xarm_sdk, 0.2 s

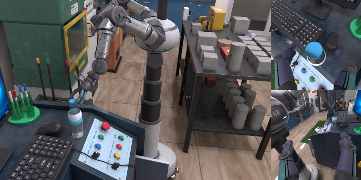R 319 -96 1128, -33 93 -14, 94 33 -5, 83, tips 0 -50 96, 8 49 97, -8 49 97. L 345 509 1031, 56 48 -67, 53 -83 -15, 72, tips 0 42 96, 8 -40 97, -8 -42 97. Camera 93 1337 1573, 1 -87 -50, -100 -3 4
right.set_servo_cartesian([319.4, -95.8, 1128.1, -162.3, -81.4, 91.6])
right.set_gripper_position(850)
right.move_thumb(0.0, -49.8, 96.1)
right.move_index(7.6, 49.0, 96.9)
right.move_middle(-7.6, 49.0, 96.9)
left.set_servo_cartesian([345.0, 509.5, 1031.4, -167.1, -46.4, 22.9])
left.set_gripper_position(738)
left.move_thumb(0.0, 42.3, 96.1)
left.move_index(7.6, -40.5, 97.2)
left.move_middle(-7.6, -42.1, 96.8)

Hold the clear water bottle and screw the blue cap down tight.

right.set_servo_cartesian([319.2, -88.9, 1127.8, -170.3, -73.5, 99.4])
left.set_servo_cartesian([344.8, 509.7, 1017.8, -167.8, -54.0, 23.0])
left.set_gripper_position(736)
left.move_thumb(0.0, 42.1, 96.1)
left.move_index(7.6, -40.3, 97.0)
left.move_middle(-7.6, -41.6, 96.7)
